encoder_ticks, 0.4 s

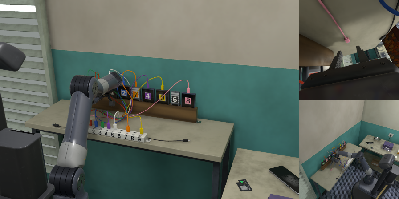R joints -5 42 57 46 79 89, 610 207 913, 2 71 -71, -100 3 0, 46. Torso joints 305. Base. Camera -868 -686 1639, 87 32 -38, 34 -94 -2
1990,2522,2697,2568,2948,3057,46,305,0,0,2048

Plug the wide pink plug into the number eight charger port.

1974,2545,2696,2571,2934,3041,20,305,0,0,2048
